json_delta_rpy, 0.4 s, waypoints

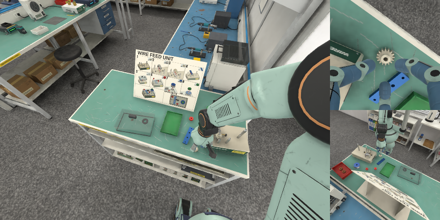R 321 154 883, 0 0 -100, -7 100 0, 33, tips 0 -24 147, 21 12 147, -21 12 147. Base. Camera 41 232 1525, 55 18 -82, 31 -95 0

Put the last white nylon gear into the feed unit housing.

{"arm": {"position": {"x": -0.7, "y": 0.9, "z": -46.2}, "rotation": {"roll": 0.1, "pitch": 0.1, "yaw": -0.6}, "thumb": {"thumb_x": 0.0, "thumb_y": 0.7, "thumb_z": 0.0}, "index": {"index_x": 0.1, "index_y": 0.0, "index_z": 0.0}, "middle": {"middle_x": -0.1, "middle_y": 0.4, "middle_z": 0.0}}}
